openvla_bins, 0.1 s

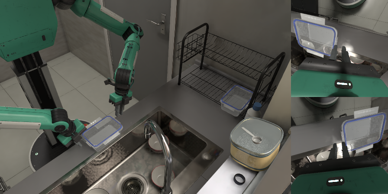R -291 205 1066, 20 56 80, 68 -67 30, 16. L -134 81 1191, -15 84 51, 68 -29 68, 15. Camera 963, -2 -73 -68

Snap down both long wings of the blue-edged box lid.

145 127 127 128 118 137 44 111 128 128 128 136 118 47
